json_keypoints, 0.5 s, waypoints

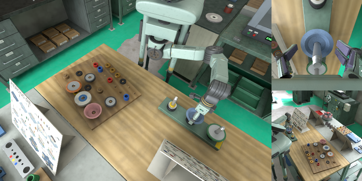R 602 348 109, 0 0 -100, -95 31 -1, 112. Base. Camera 1059 138 835, -54 -17 -82, -37 93 5
{"arm": {"points": [601.9, 348.8, 229.1, 665.2, 328.2, 109.5, 539.7, 368.8, 108.8]}, "base": [0.0, 0.0, 0.000]}

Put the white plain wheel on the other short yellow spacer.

{"arm": {"points": [597.5, 327.2, 316.5, 662.5, 306.1, 196.7, 533.2, 347.9, 196.2]}, "base": [-0.1, -0.1, 0.000]}
